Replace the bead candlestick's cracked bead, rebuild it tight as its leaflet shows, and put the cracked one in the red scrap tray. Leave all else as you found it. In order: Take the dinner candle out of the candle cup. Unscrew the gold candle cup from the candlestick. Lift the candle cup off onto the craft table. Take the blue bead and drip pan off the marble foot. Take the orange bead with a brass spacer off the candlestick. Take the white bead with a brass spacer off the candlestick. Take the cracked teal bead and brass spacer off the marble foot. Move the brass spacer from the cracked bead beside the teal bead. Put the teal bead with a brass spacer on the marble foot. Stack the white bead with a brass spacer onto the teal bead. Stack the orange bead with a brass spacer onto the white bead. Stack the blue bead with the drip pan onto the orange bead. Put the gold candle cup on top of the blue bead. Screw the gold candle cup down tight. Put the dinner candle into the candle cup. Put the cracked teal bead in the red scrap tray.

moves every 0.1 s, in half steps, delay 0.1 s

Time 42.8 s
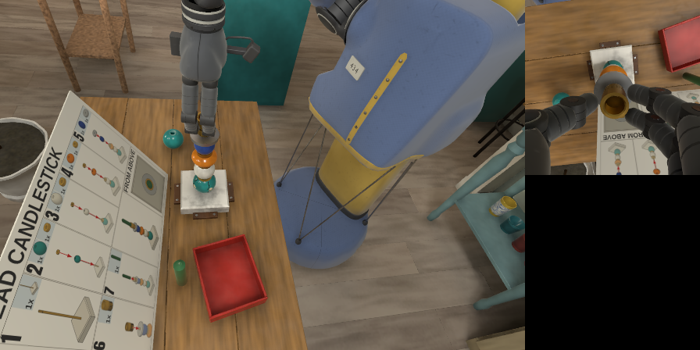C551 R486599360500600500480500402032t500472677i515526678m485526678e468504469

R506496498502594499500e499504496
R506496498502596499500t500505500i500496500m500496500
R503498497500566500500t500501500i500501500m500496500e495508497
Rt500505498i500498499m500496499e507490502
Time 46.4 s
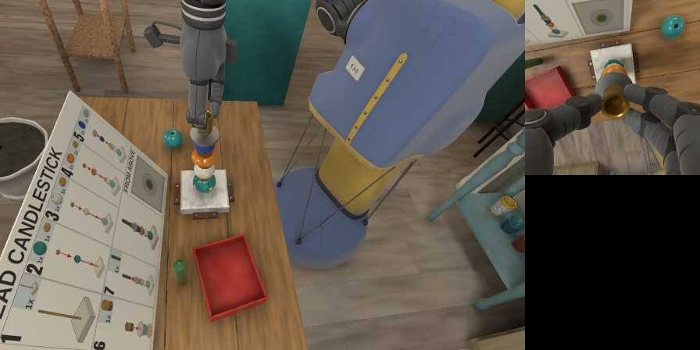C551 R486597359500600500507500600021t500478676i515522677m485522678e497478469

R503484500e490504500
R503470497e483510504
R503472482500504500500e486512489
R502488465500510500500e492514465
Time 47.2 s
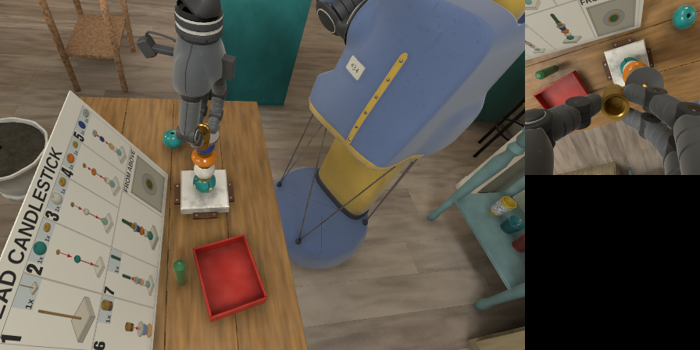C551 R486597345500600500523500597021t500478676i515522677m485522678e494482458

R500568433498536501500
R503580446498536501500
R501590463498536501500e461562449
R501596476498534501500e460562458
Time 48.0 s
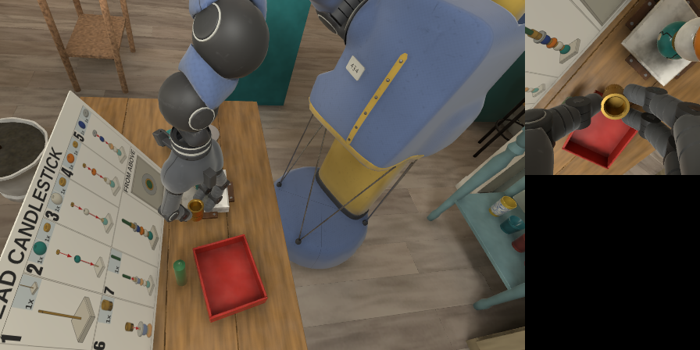C551 R485636330500600500570500571021t500478676i515522677m485522678e478509434

R503588500500526500500t500513495m500489496e464564478
R504574499498514501500e474552480
R504550499e483534486
R504530502
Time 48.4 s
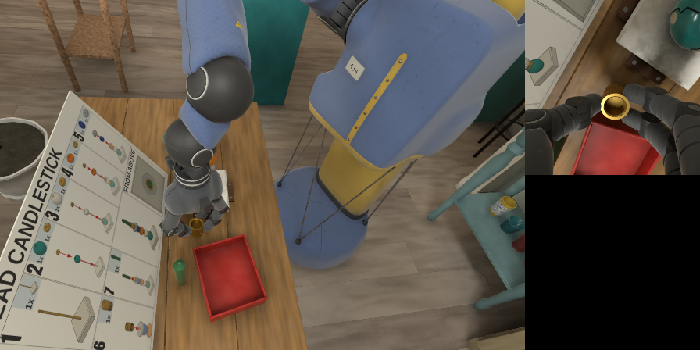C551 R486653329500600500579500562021t500478676i515522677m485521678e472520430

R501510502
hold
hold
Rt500511496i500492497m500491496
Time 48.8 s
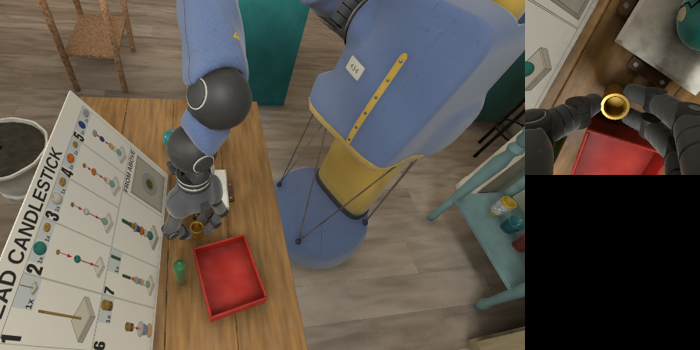C551 R485654330500600500578500562021t500478676i515522677m485521678e472521430

Rt500505499i500496499m500496499
Rt500499500i500501500m500501500
R503494500t500498500i500502500m500502500
R503474500t500497500i500503500m500503500
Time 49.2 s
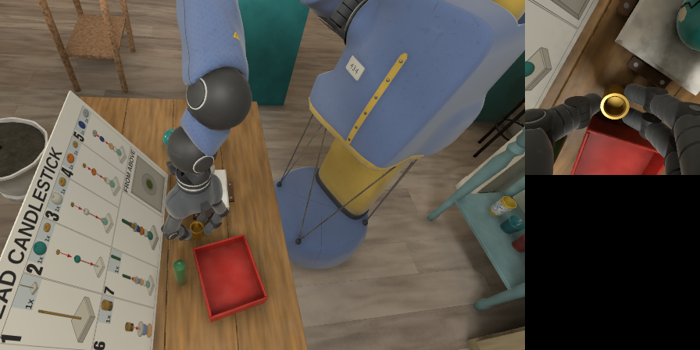C551 R485654330500600500578500562024t500476677i515523678m485523678e472521430

R503452503500502500500t500501500i500500499m500499500
R502438506499514498500t500498499i500503500m500503500
R502436509497528497500t500489499i500512500m500511500
R501438514499538496500t500480500i500520501m500520500e495484532
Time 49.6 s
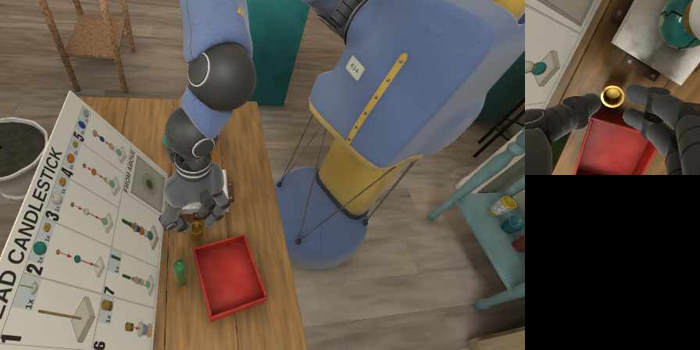C551 R485643331501600498584500554034t500472676i515528678m485527678e472516435

R503438516499540496500t500483500m500517500
R504438520499540498500t500490500
R503440526497538497500t500496500
R504442527497538497500
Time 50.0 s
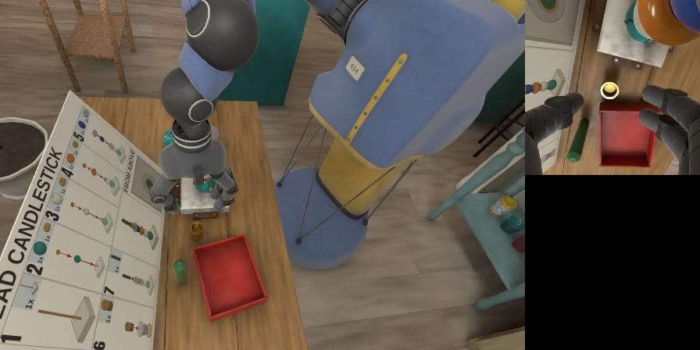C551 R486631335502600496596499528066t500455676i515544678m485544678e470512444

R503442529497538497500
R503442529499538498500e494484543
R504444530499538498500e496482545
R504442530497538497500e494484546
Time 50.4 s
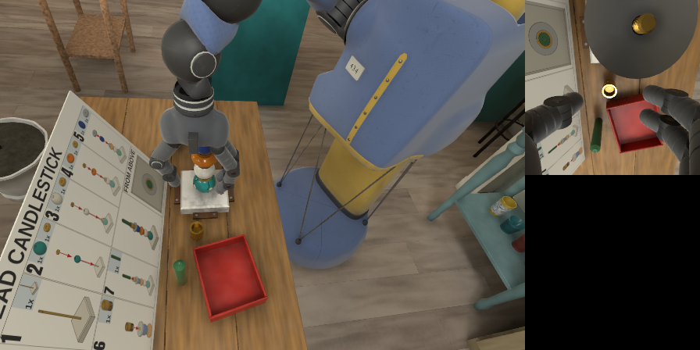C551 R485621341502600494600498504067t500455676i515544678m485544678e468510452

R504442530497538497500
R503442532497540500500
R504444530497538500500
R504444530497538500500
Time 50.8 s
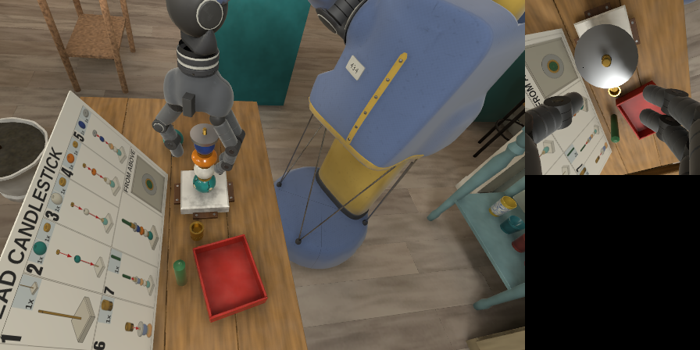C551 R486609347501599490597497475067t500455676i515544678m485544678e468506463

R504444530497538500500
R504448536497538500500e507482543
R506454539497538500500e518470547
R506472539497534500500e522466546
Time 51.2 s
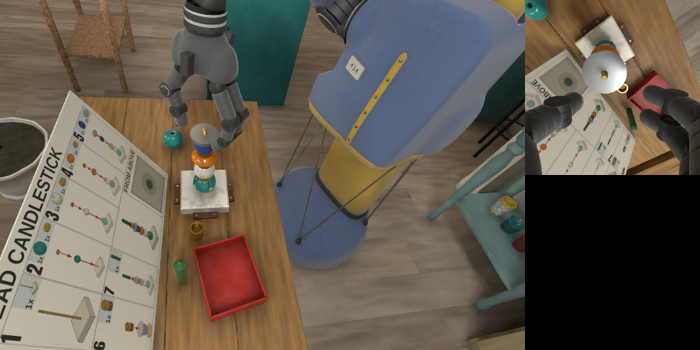C551 R486597355497599487585495447067t500455676i515544678m485544678e469501475

R505496535498532501500e511482535
R502528522498534501500e490510513
R504550507498536501500e478526495
R503562500498536501500e475530485
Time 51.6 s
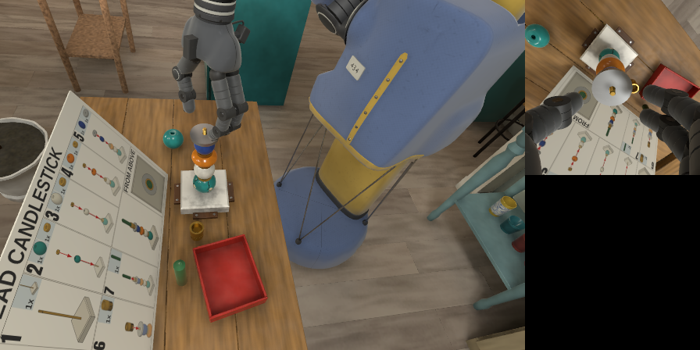C551 R486602360493599486569495428067t500455676i515544678m485544678e469500479

R504562499497532503500t500504500i500496500m500496500e476530481
R504556499498520501500t500512500i500488500m500488500e477530485
R506548501498508501500t500512500i500488500m500488500e480528488
R503530500t500502500i500498500m500499500e485520494
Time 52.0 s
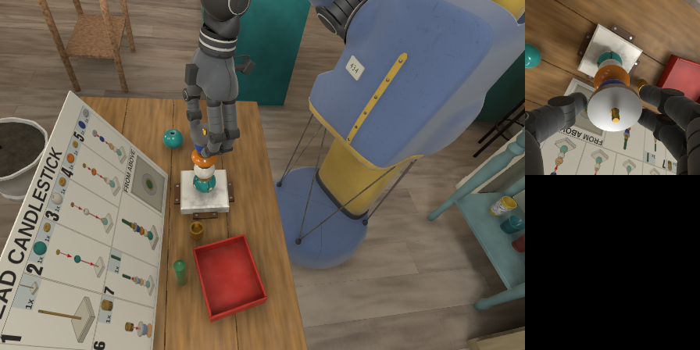C551 R486614360490599486557494418049t500464676i515535678m485535678e465506475

Rt500505499i500495499m500496499e493510501
Rt500501500i500498500m500499500
Rt500506499i500495499m500495499
Rt500502500i500497500m500498500
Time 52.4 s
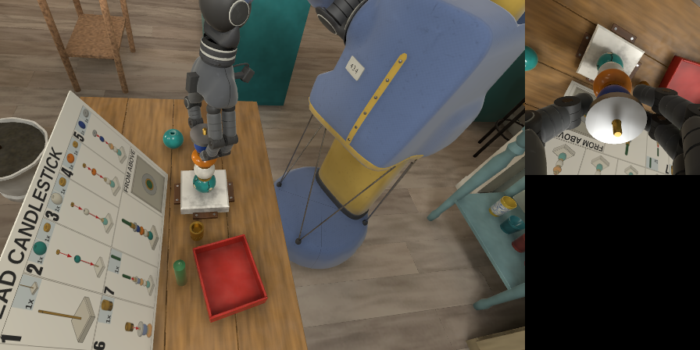C551 R486616360490599486557494418044t500466676i515532678m485533678e465506475

Rt500504500i500495500m500496500
Rt500503501
Rt500503501i500496501m500496501
Rt500498500i500501500m500496500
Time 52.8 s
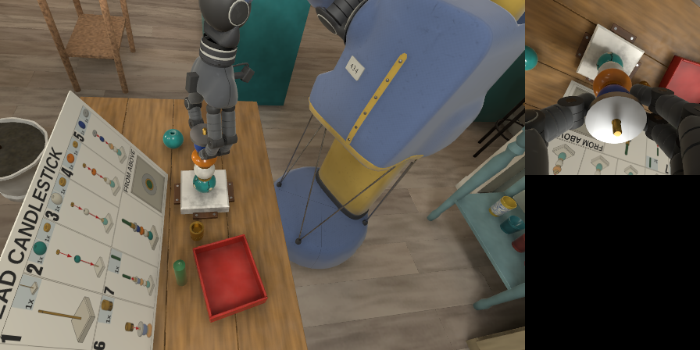C551 R486615360490599486557494418037t500470677i515529679m485528678e465506475

Rm500496501
Rt500505499i500496499m500499500
Rt500510498i500492498m500496498
Rt500509498m500496498
Rt500508498m500494498
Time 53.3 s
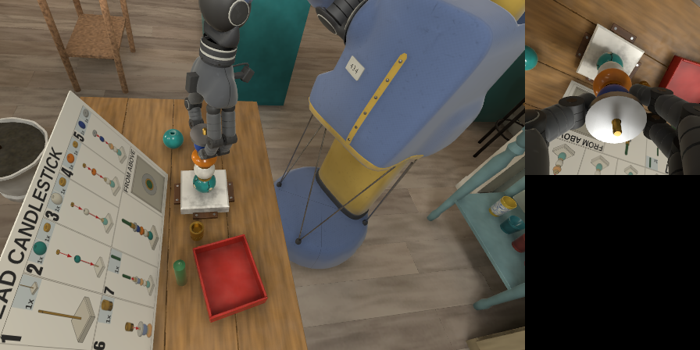C551 R486616360490599486557494418034t500471676i515528678m485527678e465506475

Rt500508498i500492498
hold
Rt500509497
Rm500494498
R504494499i500491498
R504474499
R503450500t500510497m500493498
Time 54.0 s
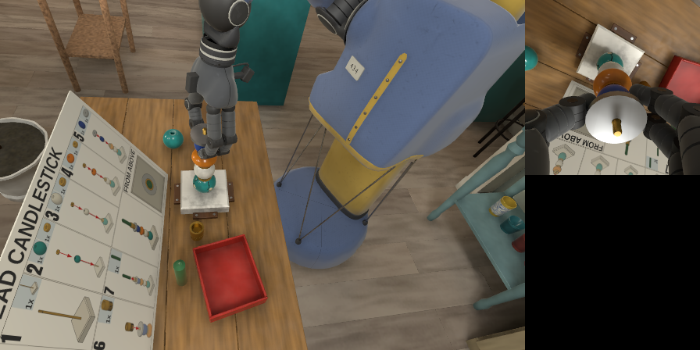C551 R486615360490599486557494418034t500471676i515528678m485527678e465506475

R503424500e520470518
R503414500t500511497i500490497e527464517
R506424501t500512497m500492498e525468515
R508446506
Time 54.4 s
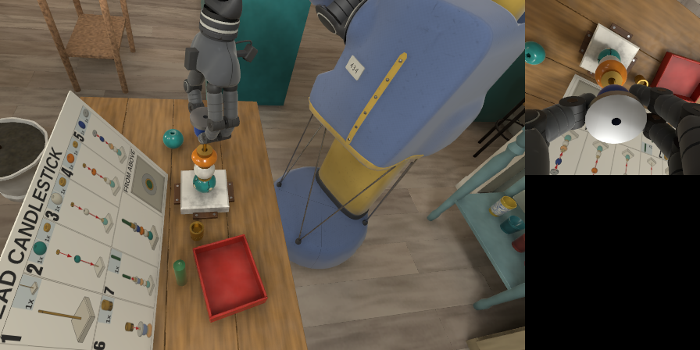C551 R486602360490598486557494418034t500471676i515528678m485527678e469500478

R516484520
R529520536
R539552554
R542568564e472528536
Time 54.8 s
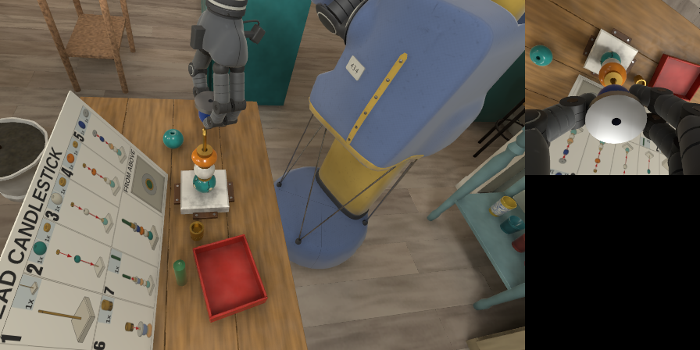C551 R489598365490598486557494418033t500472676i515528678m485527678e470499482

R535578567e468532537
R526584564e465540534
R515590560e462548529
R504592556e461552525
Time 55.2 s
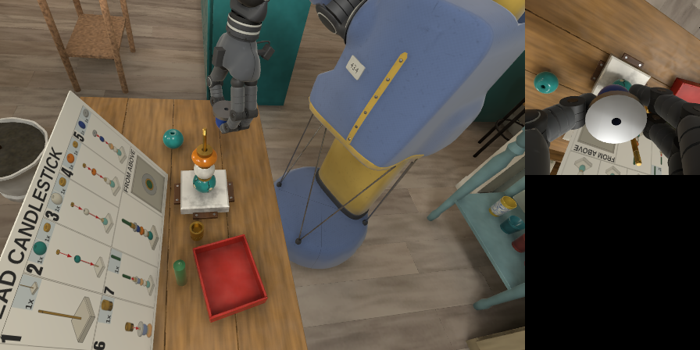C551 R495615378489598486557494418033t500472677i515528678m485527678e464505489

R497594554502500499500e458556524
R495598551e458560521
R492598548e460562520
R491594546e461562516
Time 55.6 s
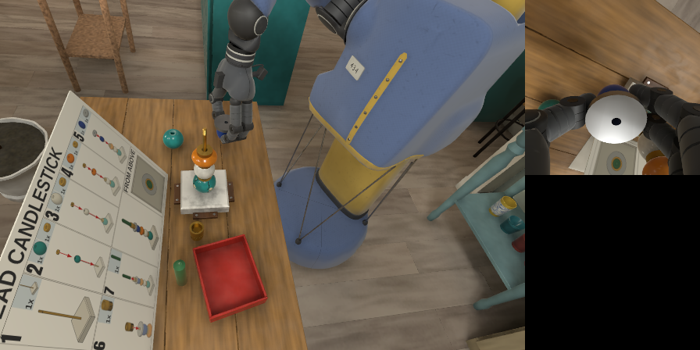C551 R495638390490599486557494418033t500472676i515528678m485527678e455518493

R495588532e464560504
R500576516e470554491
R501552504e480538488
R503528500e488522495
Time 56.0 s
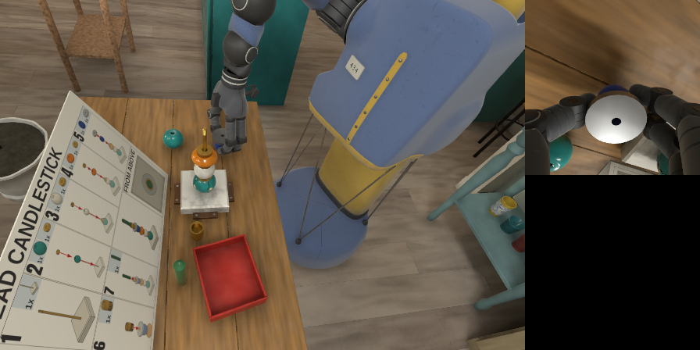C551 R493654396490599486557494418033t500472677i515528678m485527678e450527492

R504508502
hold
hold
R502498499
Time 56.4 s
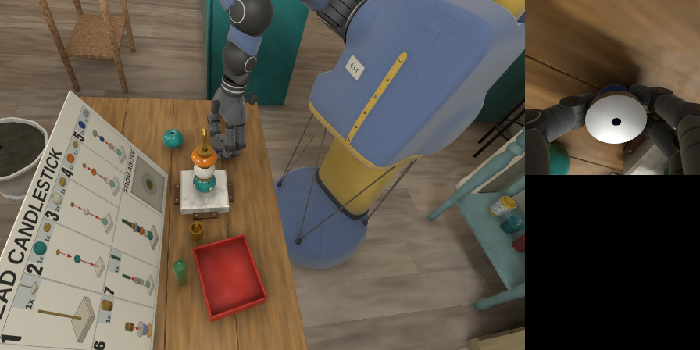C551 R493658396490599486557494418033t500472677i515528678m485527678e448529491

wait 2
Rt500506498i500494498m500496499
Rt500501500i500499500m500499500
Rt500498500i500501500m500501500
Rt500497500i500503500m500503500
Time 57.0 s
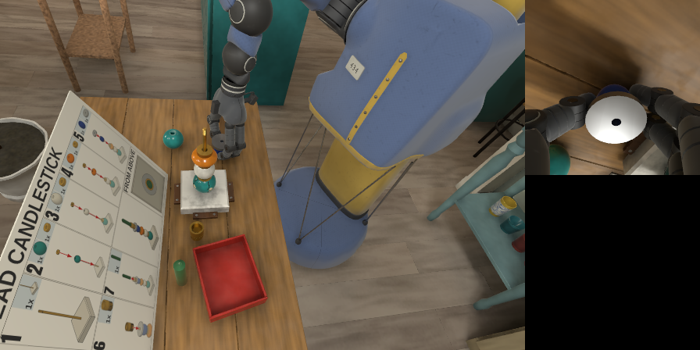C551 R493658396490599486557494418034t500471677i515528678m485527678e448529491

Rt500496500i500504500m500504500
Rt500492500i500508500m500508500
Rt500486500i500514500m500515500
Rm500512500
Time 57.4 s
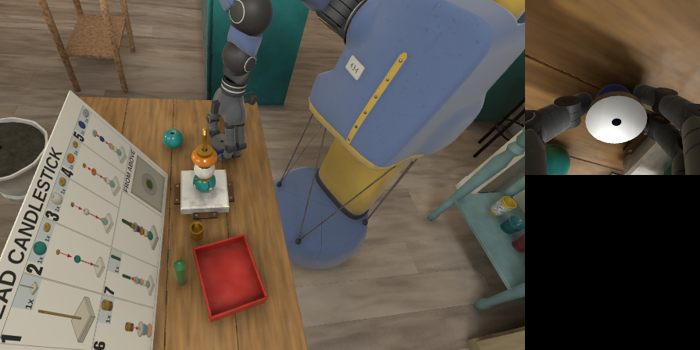C551 R493658396490599486557494418049t500464677i515535678m485534678e448529491

hold
R502494499
R503476497
R503450495t500503500i500496500m500497500
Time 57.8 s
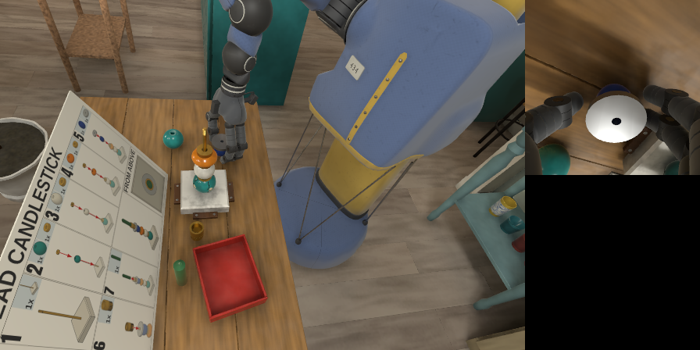C551 R493657396490599486557494418067t500454677i515544678m485544678e449529491

R506420485503500497500i500497500e524456517
R508400472505500496500t500503500i500497500e532444507
R513396459506500495500t500504499i500497499m500497499e536442491
R515400446508500494500t500501500i500499500m500499500e535448474
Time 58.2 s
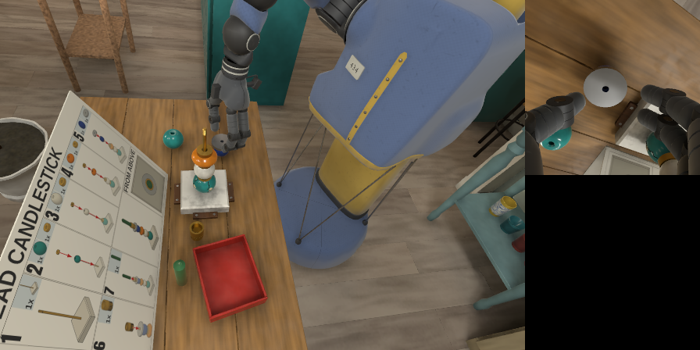C551 R494638391492599489557495418060t500458676i515541678m485541678e455517492

R513406437509500495500e534452459
R511408431507500496500e535454451
R499418426506500495500e531462446
R483430419506502495500e529472440
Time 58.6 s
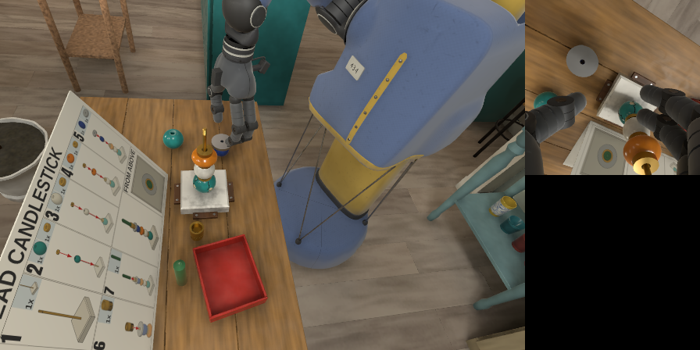C551 R496622380495600493557497418060t500458677i515541678m485540678e461509485

R463454417506502495500e521486434
R453476420507500496500e514498432
R459512440506500498500e499514439
R474544462504500499500t500504500i500496500m500496500e488528453
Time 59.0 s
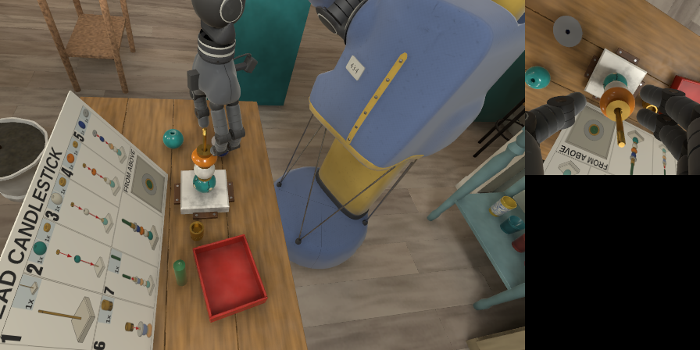C551 R488614363499600499556499417060t500458677i515541678m485540678e466505472

R489558483t500503500i500498500m500498500e482534471
R499552496t500503500i500497500m500497500e480530485
R503530500498500501500t500504499i500497499m500497499e486520496
Rt500508498i500493499m500494499
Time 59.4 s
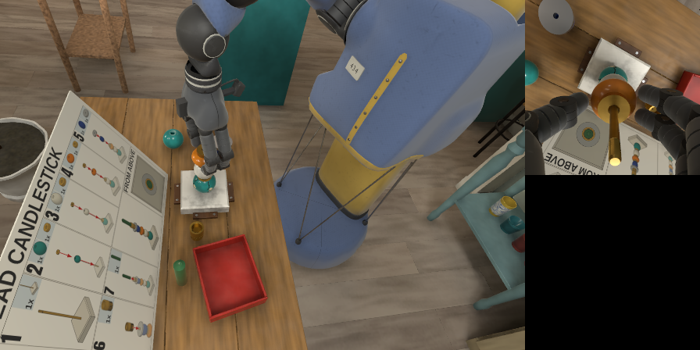C551 R486625360500600501556500417054t500461677i515538678m485538678e464510464

Rt500499500i500499500m500499500
Rt500498501i500498501
Rt500503500i500498500m500498500
Rt500509498i500494499m500494499
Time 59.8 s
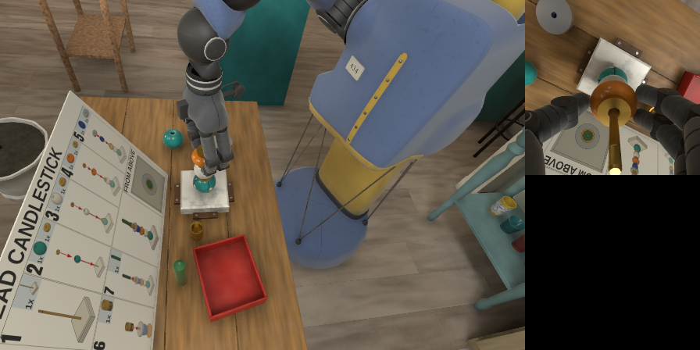C551 R486625360500600500556500417050t500463677i515535678m485535678e464511464

R503498500t500513497i500492498m500491498
Ri500492498
Ri500491498m500491499
hold
hold
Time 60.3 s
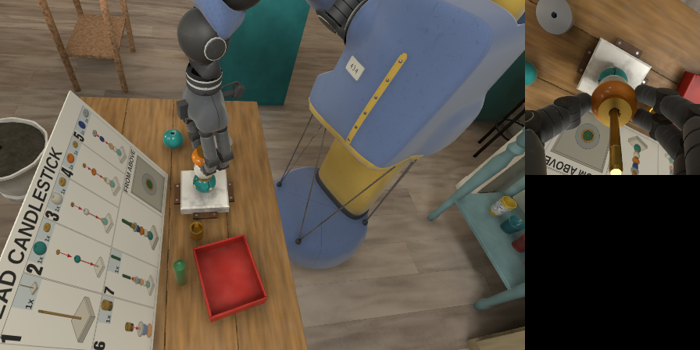C551 R486625360500600500556500417046t500466676i515534678m485534678e464511464

R503474500t500511497i500491498m500491498
R503450500
R503424500
R504412499e533454515
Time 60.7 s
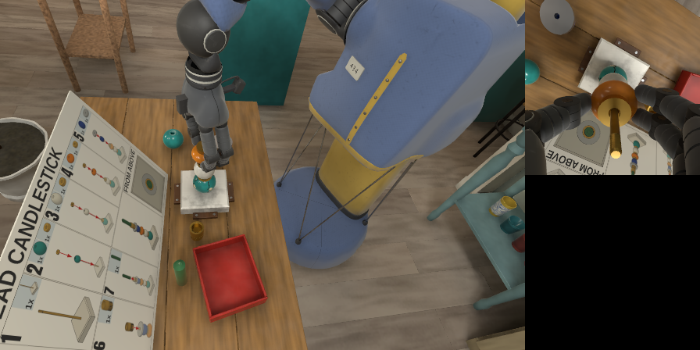C551 R486619360500600500556500417046t500466676i515534678m485534678e466507466

R503406497e557428516
R503408497e561428515
R509422495e543452509
R516442492e527474498
